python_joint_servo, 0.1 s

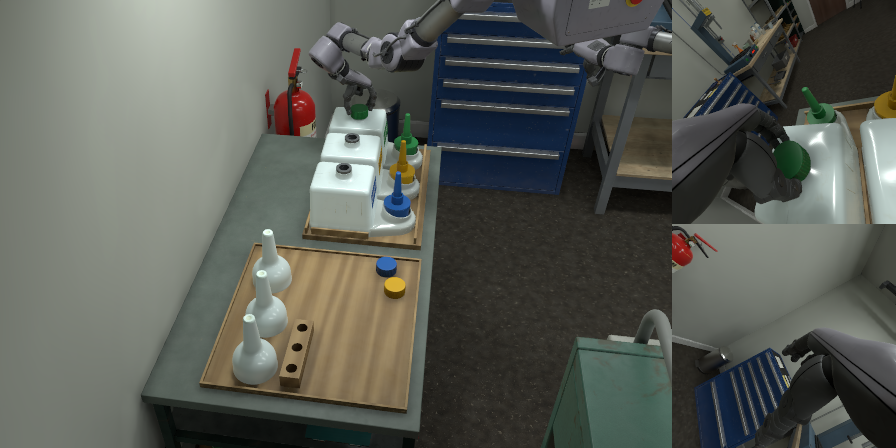R joints -47 32 135 137 30 -135, 309 -300 329, 56 -32 -77, 83 26 49, 96, tips 15 -12 123, 26 105 124, 5 106 125, -16 106 122, -40 102 103. L joints 32 14 48 49 -85 -96, 526 301 201, 0 0 -100, -12 99 0, 52, tips 14 -13 124, 24 -81 125, 5 -79 126, -12 -43 56, -28 -40 51. Torso joints 790. Base. Camera -1146 997 1234, 73 -27 -63, -36 -93 -1
right.servo_j([-0.828, 0.566, 2.359, 2.395, 0.526, -2.358])
right.gripper.move(0.096)
right.move_thumb(0.015, -0.012, 0.123)
right.move_index(0.026, 0.105, 0.124)
right.move_middle(0.005, 0.106, 0.125)
right.move_ring(-0.016, 0.106, 0.122)
right.move_little(-0.040, 0.102, 0.103)
left.servo_j([0.567, 0.237, 0.846, 0.848, -1.484, -1.684])
left.gripper.move(0.052)
left.move_thumb(0.014, -0.013, 0.124)
left.move_index(0.024, -0.081, 0.125)
left.move_middle(0.005, -0.079, 0.126)
left.move_ring(-0.012, -0.043, 0.056)
left.move_little(-0.028, -0.040, 0.051)
torso.move(0.790)
base.move(0.000, 0.000, 0.000)

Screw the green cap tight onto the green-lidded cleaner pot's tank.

right.servo_j([-0.828, 0.566, 2.359, 2.394, 0.526, -2.357])
left.servo_j([0.424, 0.254, 1.071, 0.865, -1.363, -1.385])
left.gripper.move(0.066)
left.move_thumb(0.014, -0.007, 0.124)
left.move_index(0.024, -0.087, 0.126)
left.move_middle(0.005, -0.085, 0.126)
left.move_ring(-0.012, -0.042, 0.061)
left.move_little(-0.027, -0.038, 0.057)
